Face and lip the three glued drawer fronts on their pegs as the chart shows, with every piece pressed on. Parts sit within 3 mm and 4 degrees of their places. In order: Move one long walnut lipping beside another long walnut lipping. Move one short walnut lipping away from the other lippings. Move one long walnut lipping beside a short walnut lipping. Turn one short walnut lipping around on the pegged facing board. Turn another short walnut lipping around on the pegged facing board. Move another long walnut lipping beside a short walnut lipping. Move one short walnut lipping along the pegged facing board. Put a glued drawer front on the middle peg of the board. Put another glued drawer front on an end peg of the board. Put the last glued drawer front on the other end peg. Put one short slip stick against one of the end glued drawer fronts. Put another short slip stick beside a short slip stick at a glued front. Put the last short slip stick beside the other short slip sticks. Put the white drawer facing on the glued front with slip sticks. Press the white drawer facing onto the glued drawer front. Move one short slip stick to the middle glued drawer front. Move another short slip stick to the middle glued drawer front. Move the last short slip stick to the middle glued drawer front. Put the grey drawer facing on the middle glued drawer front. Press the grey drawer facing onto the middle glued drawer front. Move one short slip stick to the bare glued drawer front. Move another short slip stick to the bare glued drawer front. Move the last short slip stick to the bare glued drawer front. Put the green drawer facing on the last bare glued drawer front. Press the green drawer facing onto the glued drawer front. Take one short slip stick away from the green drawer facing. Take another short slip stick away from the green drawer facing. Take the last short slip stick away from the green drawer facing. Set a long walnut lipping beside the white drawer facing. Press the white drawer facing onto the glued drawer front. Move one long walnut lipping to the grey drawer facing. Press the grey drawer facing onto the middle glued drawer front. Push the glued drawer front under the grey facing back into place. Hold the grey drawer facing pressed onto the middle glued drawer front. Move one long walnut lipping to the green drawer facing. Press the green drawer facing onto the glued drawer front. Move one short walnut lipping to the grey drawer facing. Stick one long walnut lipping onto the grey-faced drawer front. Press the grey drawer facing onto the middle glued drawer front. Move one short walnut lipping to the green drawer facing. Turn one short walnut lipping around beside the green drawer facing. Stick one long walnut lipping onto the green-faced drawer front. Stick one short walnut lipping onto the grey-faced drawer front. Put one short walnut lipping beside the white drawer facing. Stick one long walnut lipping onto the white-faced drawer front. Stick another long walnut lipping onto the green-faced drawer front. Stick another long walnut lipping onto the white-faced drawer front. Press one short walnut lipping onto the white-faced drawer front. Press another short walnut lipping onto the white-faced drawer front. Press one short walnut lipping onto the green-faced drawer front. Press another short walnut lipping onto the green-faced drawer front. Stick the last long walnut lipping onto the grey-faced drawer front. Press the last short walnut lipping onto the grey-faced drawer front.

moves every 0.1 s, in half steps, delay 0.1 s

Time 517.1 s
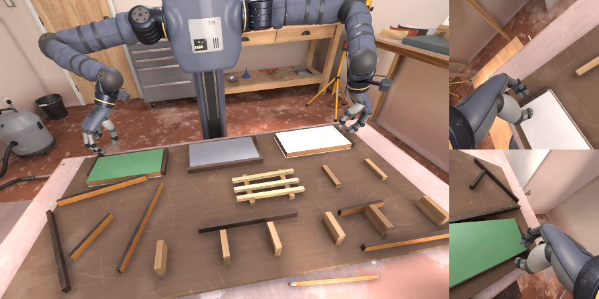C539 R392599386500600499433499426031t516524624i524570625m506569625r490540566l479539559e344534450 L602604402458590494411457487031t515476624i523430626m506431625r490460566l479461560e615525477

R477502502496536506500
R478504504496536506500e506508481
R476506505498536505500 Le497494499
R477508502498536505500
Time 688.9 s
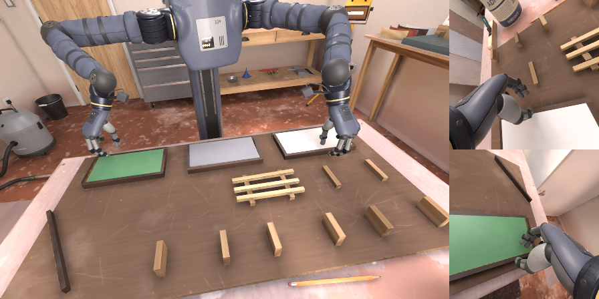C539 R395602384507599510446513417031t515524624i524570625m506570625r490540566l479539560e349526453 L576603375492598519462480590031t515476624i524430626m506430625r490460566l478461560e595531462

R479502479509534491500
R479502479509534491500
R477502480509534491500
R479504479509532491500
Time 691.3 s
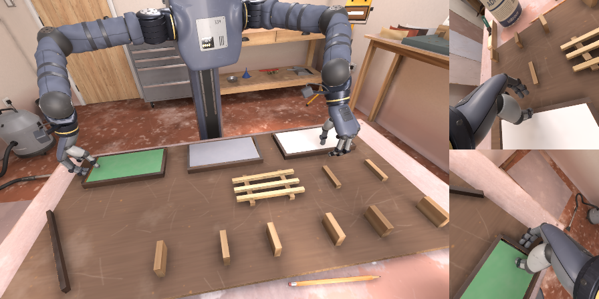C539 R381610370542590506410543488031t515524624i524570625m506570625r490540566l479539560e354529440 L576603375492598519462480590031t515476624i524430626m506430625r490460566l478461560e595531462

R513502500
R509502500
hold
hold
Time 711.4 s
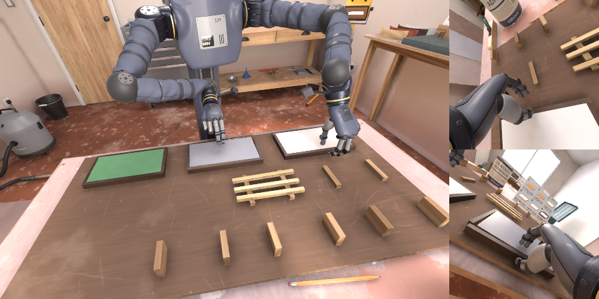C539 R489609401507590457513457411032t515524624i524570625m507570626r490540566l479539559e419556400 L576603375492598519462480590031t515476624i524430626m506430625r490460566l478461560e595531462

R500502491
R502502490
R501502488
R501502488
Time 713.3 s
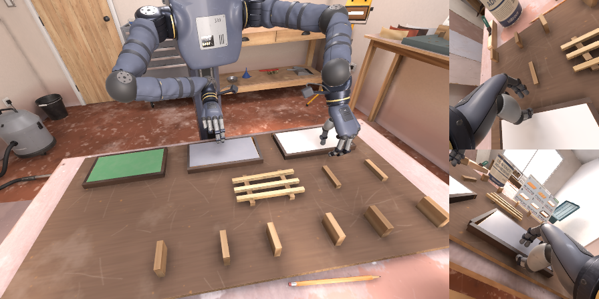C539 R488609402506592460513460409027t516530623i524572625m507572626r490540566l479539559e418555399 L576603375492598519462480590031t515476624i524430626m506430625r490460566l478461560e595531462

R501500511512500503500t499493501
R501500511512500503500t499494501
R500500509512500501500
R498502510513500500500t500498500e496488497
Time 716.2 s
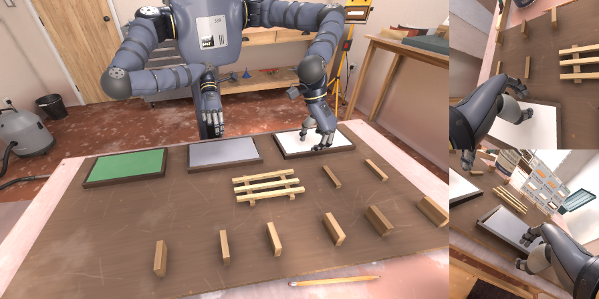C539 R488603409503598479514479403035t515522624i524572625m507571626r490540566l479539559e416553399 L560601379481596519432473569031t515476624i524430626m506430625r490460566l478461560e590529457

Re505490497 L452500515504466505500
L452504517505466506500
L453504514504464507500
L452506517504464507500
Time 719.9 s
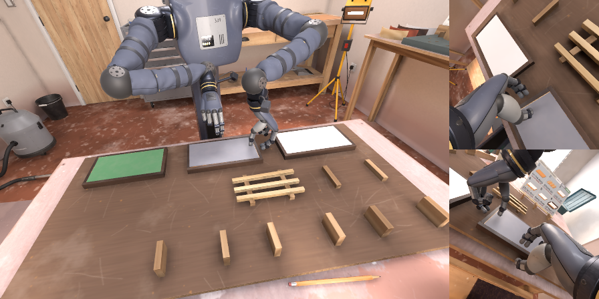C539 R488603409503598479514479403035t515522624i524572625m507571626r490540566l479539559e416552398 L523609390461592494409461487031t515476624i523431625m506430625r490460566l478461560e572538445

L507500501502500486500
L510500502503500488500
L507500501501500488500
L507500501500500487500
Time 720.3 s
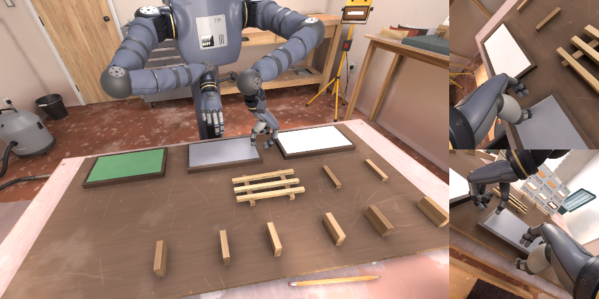C539 R488603409503598479514479403035t515522624i524572625m507571626r490540566l479539559e416552398 L524609390470595496406469486031t515476624i523430625m506430625r490460566l478461560e570537443

L507500501503500488500
L505502502502500490500
L503506501501500493500
L503510501501500497500
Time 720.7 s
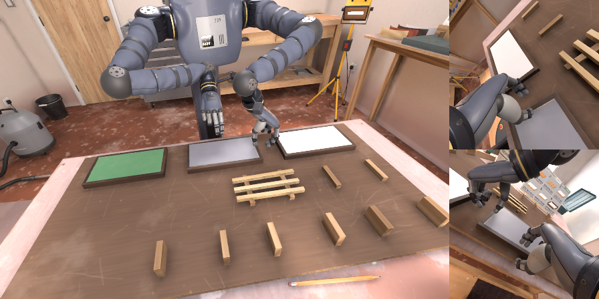C539 R488603409503598479514479403035t515522624i524572625m507571626r490540566l479539559e417552398 L526608391478598497403478486031t515476624i523430625m506430625r490460566l478461560e567536442

L504510500
L506506499
L507506501t500499500
L507506501
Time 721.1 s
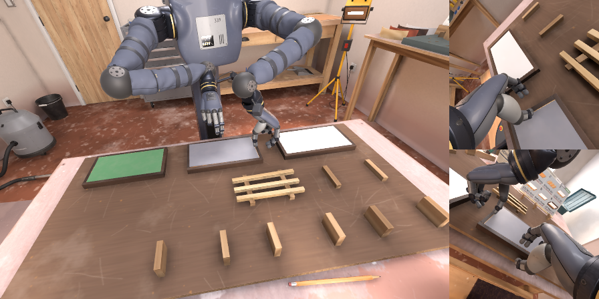C539 R488603409504598479514479403035t515522624i524572625m507571626r490540566l479539559e417552398 L527609391479598497403479486032t515478625i523430625m506430625r490460566l478461560e567536442

hold
Lt500496499
hold
Lt500495499
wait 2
L498500501t500495500e499486498
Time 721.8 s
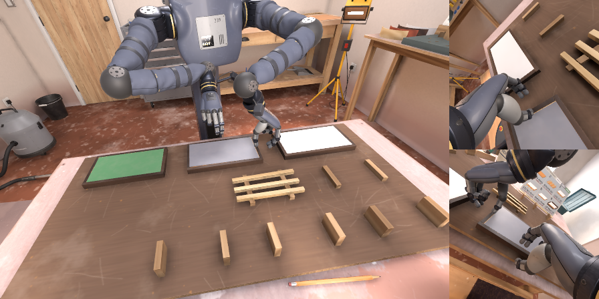C539 R488603409504598479514479403035t515522624i524572625m507571626r490540566l479539559e416552398 L527609391479598497403479486032t515478624i523430625m506430625r490460566l478461560e568536442

L493494499
L480494496t500498500
L473498495t500502500
L477506498t500503500
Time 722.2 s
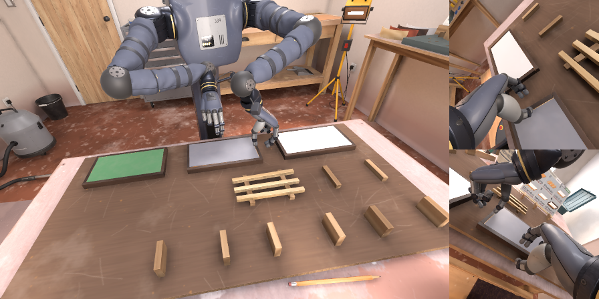C539 R488603409503598479514479403035t515522624i524572625m507571626r490540566l479539559e417552398 L524608390479598497403479486028t515473624i523430625m506430625r490460566l478461560e566535441

L488510499
L499510498
L504508500
L505508502
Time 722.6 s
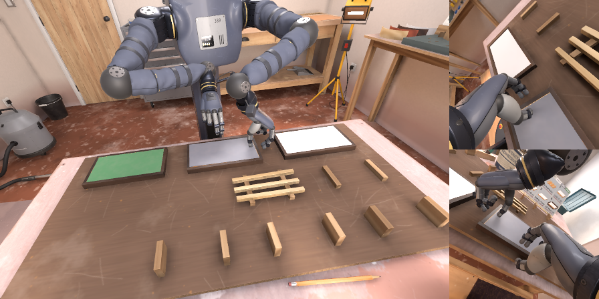C539 R488603409503598479514479403035t515522624i524572625m507571626r490540566l479539559e417552398 L522609390479598497403479486032t514477624i523430625m506430625r490460566l478461560e563536440

L507506501
L507506501
L509506500
L507506501t501497500
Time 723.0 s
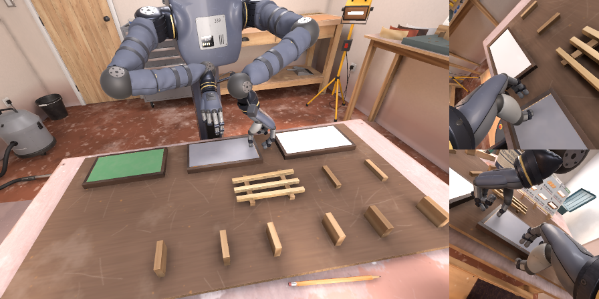C539 R488603409504598479514479403035t515522624i524572625m507571626r490540566l479539559e416552398 L523609390479598497403479486034t515479625i523430625m506430625r490460566l478461560e564536440

Lt501496500
Lt501495500
hold
Lt501494499
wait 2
R494494487508498503500t500492500i500508500m499509500 L504498500t500504500i500492501m500491500
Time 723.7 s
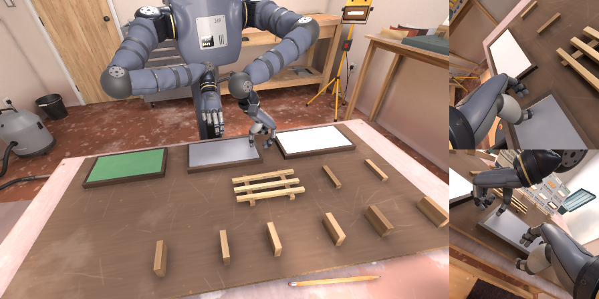C539 R488603409504598479514479403035t515522624i524572625m507571626r490540566l479539559e416552398 L523609390479598497403478486032t515477625i523430625m506430625r490460566l478461560e565536441

R485484474512496503500t500483500i500517500m499517500 L504488500t500516500i500483501m500483500
R470468452514494502500t500476500i500524500m500523500 L505472502499502498500t500526500i500476500m500477500
R457454434512490501500t500476500i500523500m500526500 L511460508501508497500t500528499i500474499m500474499
R447446428509488500500t500483499i500516499m500520499 L529456519500518496500t500521499m500479500
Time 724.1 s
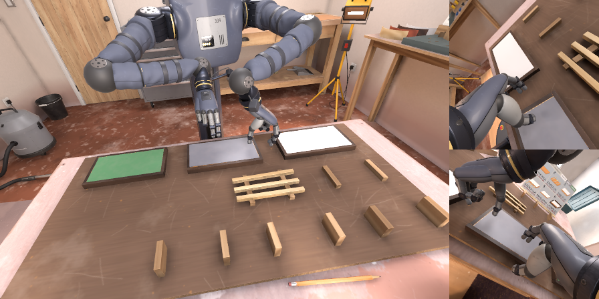C539 R483598401502599488518487402073t515503625i524592626m506590626r490540566l479539559e407546398 L525605390480598497403479488069t515494625i523410626m506411626r490460566l478461560e566534441

R442446435510488502500t500489498e396434537 L548458530501528493500t500513498
R433446459511486504500i500505498e399436549 L560458536500532491500t500506499i500496499
R427448487511486504500i500503499m500501500 L562458536500534491500
R434458501510488502500 L560460540499536489500e561452544
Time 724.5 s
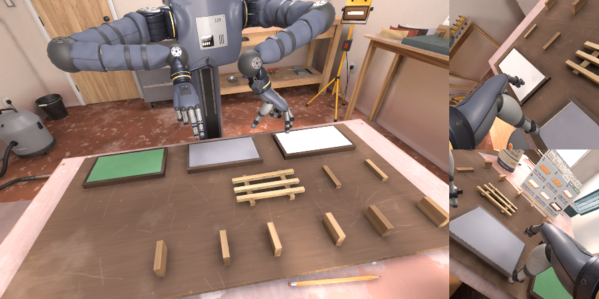C539 R469586390501600495528495404096t515489623i524604624m506606625r490540566l479539559e384532406 L535595397485599501401485508096t515512623i523396625m506394626r490460566l478461560e576526446

R449472505507490501500 L560462540499536489500e559452549
R472486502 L561466539497536490500e561458557
L563470538498536492500e560462564
L563474538498534492500
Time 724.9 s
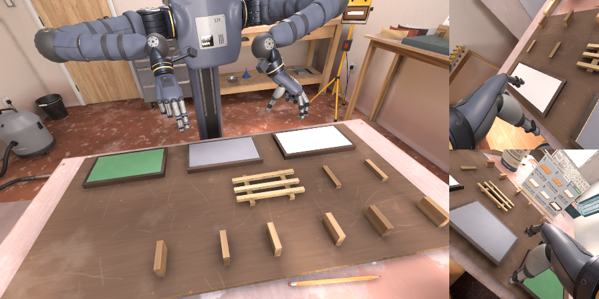C539 R459580391501600500533499406096t515488623i524606624m506606625r490540566l479539559e370527417 L548586406493600502407493535096t515512623i523395624m506394626r490460566l478461560e590517457

L560476536496532491500
R500504500500500500500 L548480530496528493500
L534488524497520495500
L519496511499510498500
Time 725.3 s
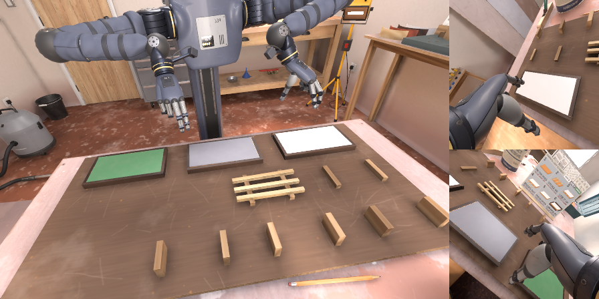C539 R460580391501600500533499406096t515488623i524606624m506606625r490540566l479539559e370527417 L561581414500600500418500557096t515512623i523395624m506394626r490460566l478461560e603512474

R501502497 L507502501500504500500
L502502499
hold
hold
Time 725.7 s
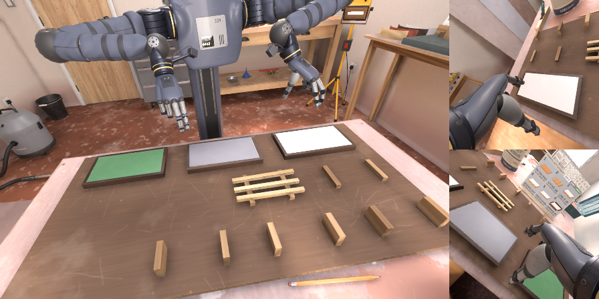C539 R460580391501600500533500406096t515488623i524606624m506606625r490540566l479539559e370527417 L562580414500600500419500558096t515512623i523395624m506394626r490460566l478461560e604512476

hold
hold
hold
hold
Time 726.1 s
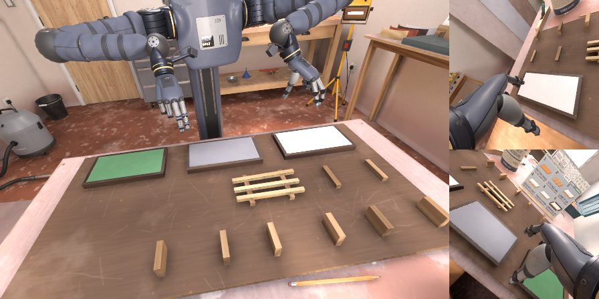C539 R460580391501600500533499406096t515488623i524606624m506606625r490540566l479539559e370527417 L562580414500600500419500558096t515512623i523395624m506394626r490460566l478461560e604512476

hold
hold
hold
hold
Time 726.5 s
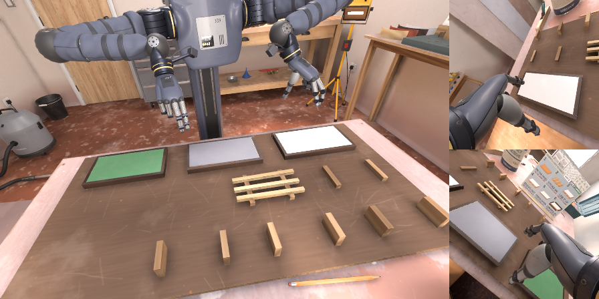C539 R460580391501600500533499406096t515488623i524606624m506606625r490540566l479539559e370527417 L562580414500600500419500558096t515512623i523395624m506394626r490460566l478461560e604512476

hold
hold
hold
hold
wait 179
done
